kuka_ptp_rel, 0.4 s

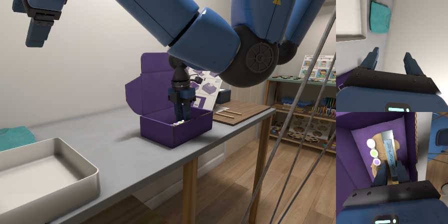R joints -34 13 77 -6 -95 -55, 443 -1 64, 0 -14 -99, -100 2 0, 29. L joints 48 3 128 38 -87 -124, 480 457 362, 83 0 -56, 56 0 83, 70. Torso joints 819. Base. Camera -21 600 311, 64 -71 -28, -74 -67 0

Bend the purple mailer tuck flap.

R: PTP_REL {A1 6.25, A2 -2.89, A3 18.21, A4 4.51, A5 -10.30, A6 -4.83}
R: GRIP(50.9)
L: PTP_REL {A1 -14.39, A2 -5.69, A3 7.64, A4 -11.74, A5 0.47, A6 10.09}
